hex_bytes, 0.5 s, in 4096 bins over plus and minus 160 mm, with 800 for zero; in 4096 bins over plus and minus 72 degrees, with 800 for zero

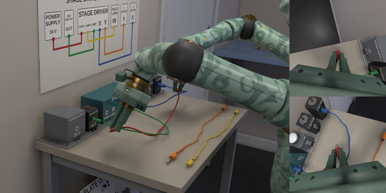R 152 443 1429, -7 86 50, 99 2 11, 11. L -57 446 1038, -41 87 -29, -60 -2 80, 11. Base. Camera 541, 2 32 95, 100 -6 0

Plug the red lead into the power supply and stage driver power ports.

4D62D76549E07CC5E3FFC9149AC88C6467E4A91FFF800800800
